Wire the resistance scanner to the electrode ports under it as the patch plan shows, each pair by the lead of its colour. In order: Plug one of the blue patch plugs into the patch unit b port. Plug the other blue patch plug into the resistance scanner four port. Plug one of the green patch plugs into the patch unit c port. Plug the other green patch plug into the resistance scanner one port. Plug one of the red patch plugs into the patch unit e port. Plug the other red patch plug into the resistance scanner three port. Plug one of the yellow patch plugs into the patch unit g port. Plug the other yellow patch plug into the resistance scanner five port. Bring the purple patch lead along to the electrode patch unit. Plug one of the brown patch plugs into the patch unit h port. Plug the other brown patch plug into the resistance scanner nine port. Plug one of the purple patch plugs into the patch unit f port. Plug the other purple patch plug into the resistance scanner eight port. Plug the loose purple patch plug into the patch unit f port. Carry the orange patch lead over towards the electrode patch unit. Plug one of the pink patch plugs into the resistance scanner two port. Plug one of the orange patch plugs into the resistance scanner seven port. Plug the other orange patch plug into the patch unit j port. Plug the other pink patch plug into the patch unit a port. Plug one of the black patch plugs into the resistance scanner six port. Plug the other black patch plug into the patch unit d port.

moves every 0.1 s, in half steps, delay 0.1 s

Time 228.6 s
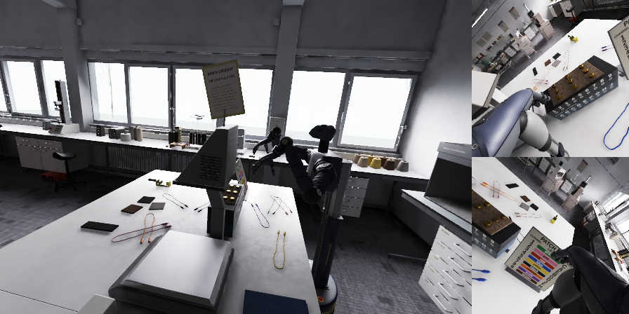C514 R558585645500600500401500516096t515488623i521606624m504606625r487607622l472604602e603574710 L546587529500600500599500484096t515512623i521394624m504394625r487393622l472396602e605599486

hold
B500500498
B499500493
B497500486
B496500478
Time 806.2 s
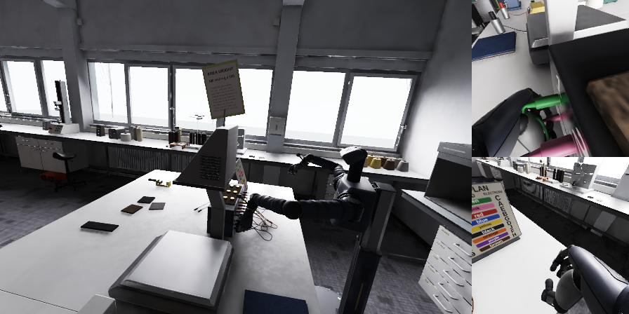C514 R626629651457587479473510596007t517531606i518563608m506544574r490540566l479539559e728609657 L512676514459588524510478597000t515465606i518444609m507455562r490457556l478458551e572609461

hold
L496500500
L498500501500500500500t504484491i503515490m500501503r500501502l501501501
L498500501t503495497i501503496m500502507r500504504l501502505
L500500500t502503500i499495499m500501507r500502508
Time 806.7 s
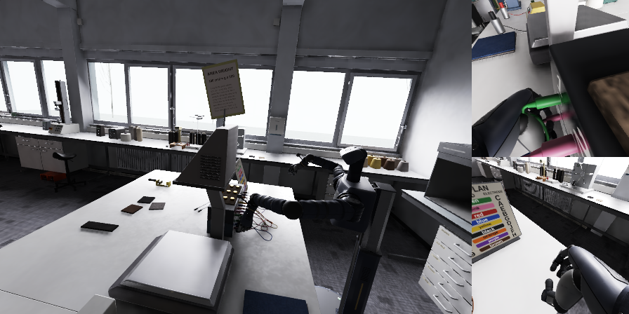C514 R626629651457588479473510596007t517531606i518563608m506544574r490540566l479539559e728609657 L512676514458588524510478597000t515465606i519444609m507455563r490457556l478458551e572609461

L508496499t502504501i499493500m500501508r500501507
L524490494t502504501i499494500m500500506l500500502
L556480488t501503500m500500503r500500502l500500502
L588472482t501502500i500499500m500499501r500500502
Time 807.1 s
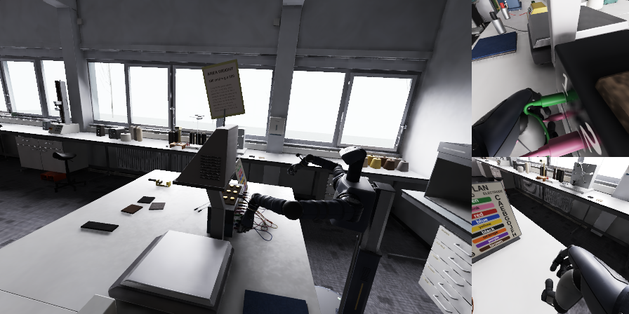C514 R625630651457588478473510596007t517531606i518563608m506544574r490540566l479539559e728609657 L514676513458588524510478597006t517469607i518437608m507457573r490460565l479460556e573608459

L606464478497504499500t500500499i500501500r500500501l500500502e518474448
L606454476492510501500t499499500
L594436475483524506500l500501501
L577420472478538510500t500499500
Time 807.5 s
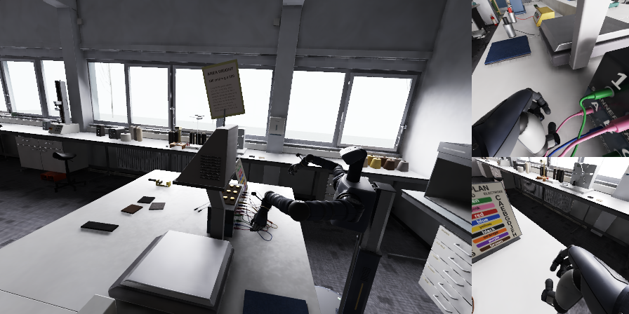C514 R625629650457588479473510596007t517531606i518563608m506544574r490540566l479539559e728609657 L535668508458588523514481597008t518470606i518437608m507456574r490460566l478460559e577603448

L554410460482550508500
L535408447489558505500
L520410438496560502500
L510416436501560497500
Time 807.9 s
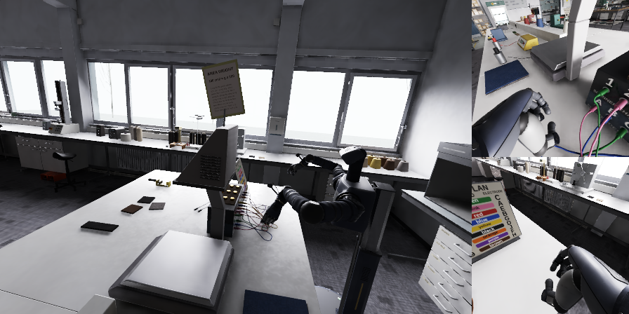C514 R625630651457588478473510596007t517531606i518563608m506544574r490540566l479539559e728609657 L547649500461588527548494588007t518469606i518437608m507456574r490460566l478461559e587597431

L505428443505562496500
L506440455505560496500
L506456471503550497500
L504472485501536497500
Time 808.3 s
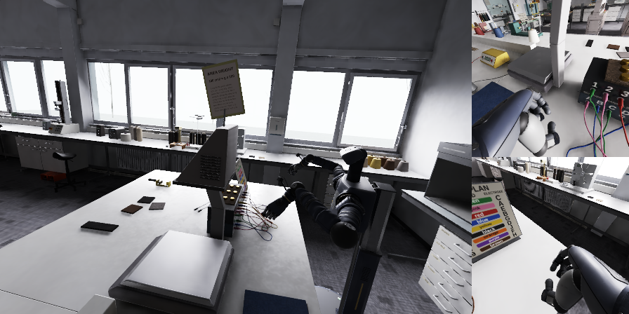C514 R625629650457588478473510596007t517531606i518563608m506544574r490540566l479539559e728609657 L550633488479588543581491558007t518469606i518437608m507456574r490460566l478461559e608606408

L502488495500520500500
hold
L500500500
L500500500
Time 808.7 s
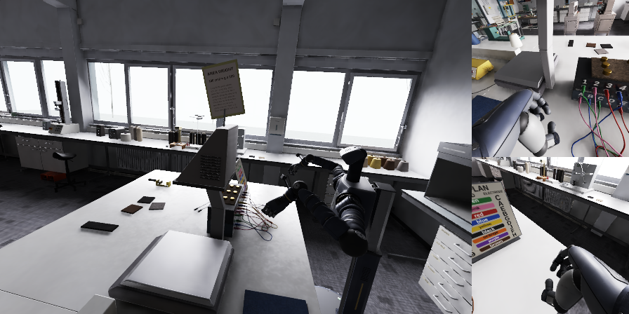C514 R625629651457588479473510596007t517531606i518563608m506544574r490540566l479539559e728609657 L551629487488588546590490543007t518469606i518437608m507456574r490460566l478461559e613609405

hold
B500500496
B500500489
B500500480
B500500473
R504500503 B500500466
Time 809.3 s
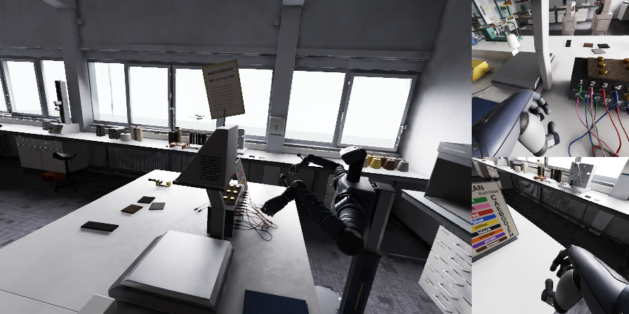C514 R629629652456588480476510597007t517531606i518563608m506544574r490540566l479539559e732609656 L550629491489588547591490540007t518469606i518437608m507456574r490460566l478461559e610609407

L499500503 B500500459
B500500451
L501500502 B500500445
B500500440
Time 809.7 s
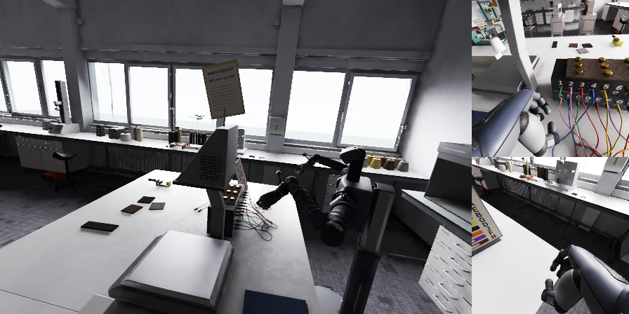C514 R646629659454588485488510599007t517531606i518563608m506544574r490540566l479539559e748609650 L547629509495588548595490529007t518469606i518437608m507456574r490460566l478461559e596609419

B500500435
R503500500 B500500430
B500500426
L501498501 B500500423
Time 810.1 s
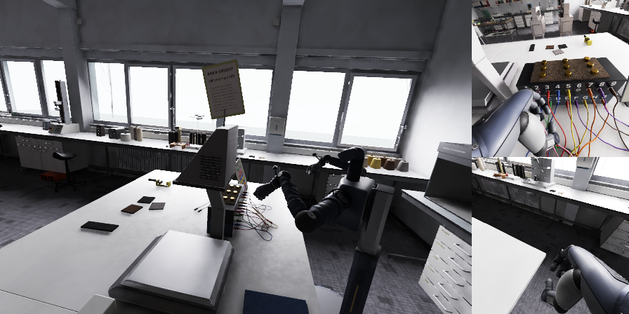C514 R674629666452588495507510599007t517531606i518563608m506544574r490540566l479539559e773609637 L547629537504588548599490510007t518469606i518437608m507456574r490460566l478461559e578609439

B500500420
B500500418
L500500500 B500500417
B500500417
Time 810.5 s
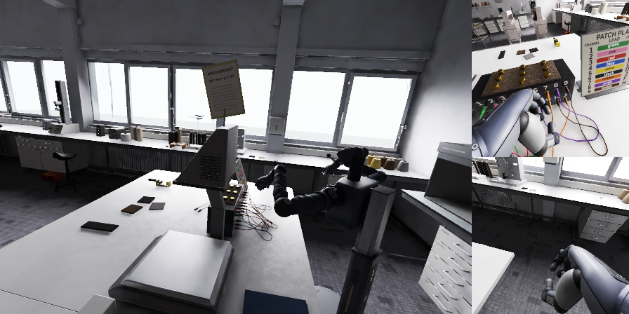C514 R709629666452588506531510595007t517531606i518563608m506544574r490540566l479539559e798610614 L556629572515588545598490486007t518469606i518437608m507456574r490460566l478461559e562609469

B500500417
B500500418
B500500420
B500500423
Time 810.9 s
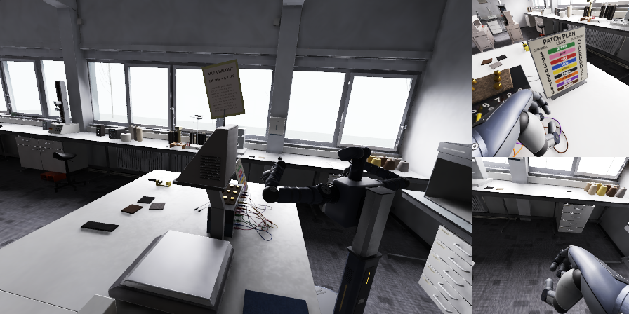C514 R745629657455588518553510584007t517531606i518563608m506544574r490540566l479539559e818610585 L573629604526588540592490461007t518469606i518437608m507456574r490460566l478461559e553609504

B500500426
B500500430
B500500435
B500500440
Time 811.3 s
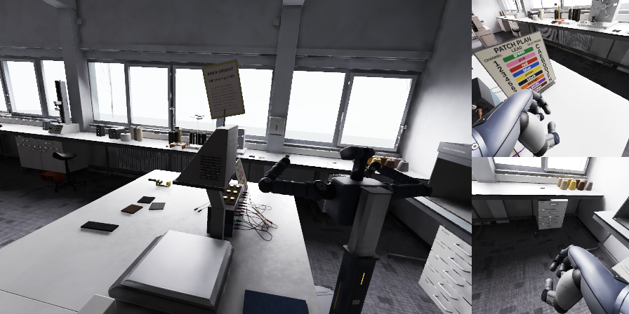C514 R774629642460588528571510570007t517531606i518563608m506544574r490540566l479539559e829610555 L594629629534588533581490442007t518469606i518437608m507456574r490460566l478461559e552609536

R498500500 L498500498 B500500446
B500500452
B500500459
B500500466
